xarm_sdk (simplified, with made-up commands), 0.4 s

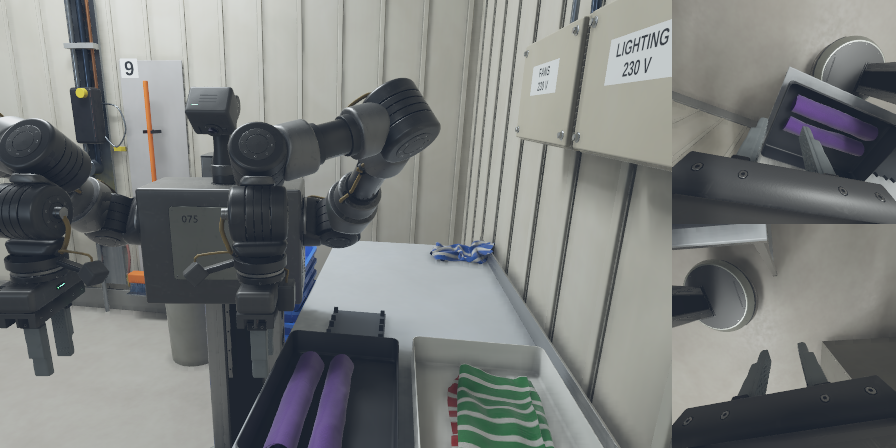R 500 -148 222, 0 0 -100, 100 0 0, 38. L 501 143 222, 0 0 -100, -100 0 0, 45. Base. Camera 1042 229 558, -97 2 -25, 2 100 1
right.set_servo_cartesian([499.8, -147.7, 221.9, -179.9, -0.2, 90.1])
right.set_gripper_position(295)
left.set_servo_cartesian([500.6, 143.1, 222.2, -180.0, 0.0, -90.1])
left.set_gripper_position(348)
base.move(0.0, 0.0, 0.0)

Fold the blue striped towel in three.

right.set_servo_cartesian([500.0, -145.7, 221.7, -179.9, -0.1, 90.1])
left.set_servo_cartesian([500.5, 145.3, 221.9, -180.0, -0.1, -90.1])
base.move(-26.0, 0.0, 0.0)
